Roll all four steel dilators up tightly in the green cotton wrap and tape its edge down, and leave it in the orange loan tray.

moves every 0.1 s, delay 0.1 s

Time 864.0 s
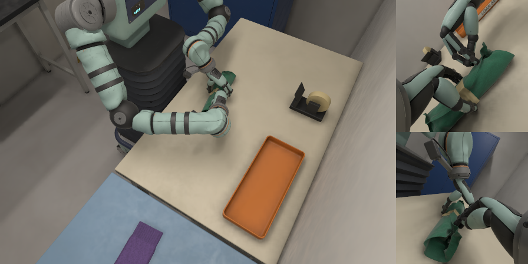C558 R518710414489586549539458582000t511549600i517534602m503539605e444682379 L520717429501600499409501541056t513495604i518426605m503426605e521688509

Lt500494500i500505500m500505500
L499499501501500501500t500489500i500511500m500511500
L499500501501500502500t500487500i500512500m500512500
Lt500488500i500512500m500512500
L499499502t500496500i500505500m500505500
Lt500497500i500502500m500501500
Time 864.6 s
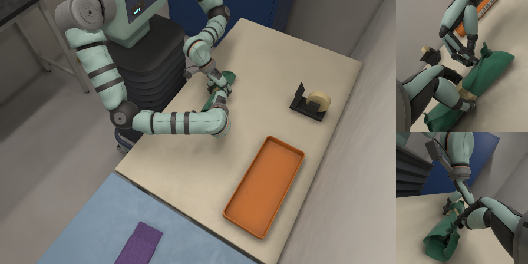C558 R518710414489586549539458582000t511549600i517534602m503539605e444682379 L520717428500600500409500541043t513490605i518434606m503434606e521688508

Lt500491499i500505499m500503499
Lt500487498i500508498m500505498
hold
Rt503505498i500497498m500496497
Rt502501501i500499499m500498498
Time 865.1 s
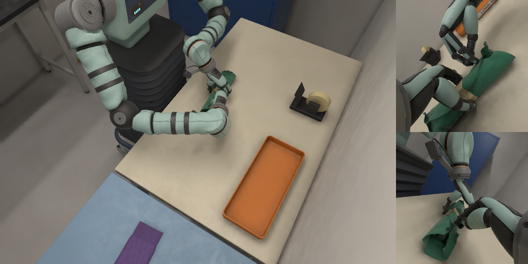C558 R518710414489586549539458582000t512549600i518534602m503539605e444682379 L520717429500600500409499541042t513490604i518435605m503435605e521688509

Rt503512494i498489493m501493495 L499499501
Rt505522485i495484490m502490494
Rt506527478i495478485m502488492
Rt507526479i496478485
Rt507523481m501491495
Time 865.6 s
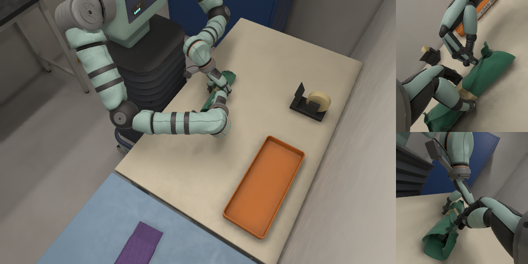C558 R518710414489586549539458582000t511554597i517534602m504534600e444682379 L520717429499600500409499541042t513490604i518435605m503435605e521688508

Rt503502498i499495497m500502501
Rt502497501i500498499m499504502
Rt502496501i500499500
Rt501500499i500496497m499504501
Rt501495503i500499499m499505502
Rt500489506i500500499m499506503 Lt501487499
Rt501501500i498494497m499501501
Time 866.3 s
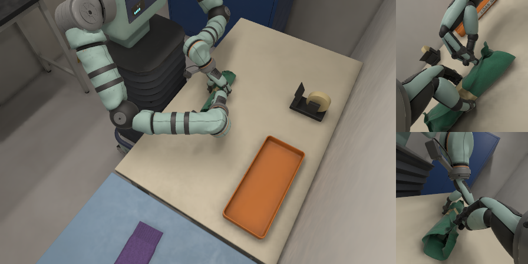C558 R518710414489586549539458582000t512551598i519536602m504536601e444682379 L520717429499600500409499541042t513490604i518435605m503435605e521688508

R500497501t501500501i498495498m499502502 Lt501489499i499506499m500504499
R500495501t501481506i501509503m498515505 L499498501t500497500i500499500m500497500
R500492500t500462508i502536505m497535506 Lt500508500i500489500m500488500
R501489500t498450506i502541503m498540504 L500497501t500512500i500485500m500485500
R501486500t500457504m501532501 L500496501t500513500
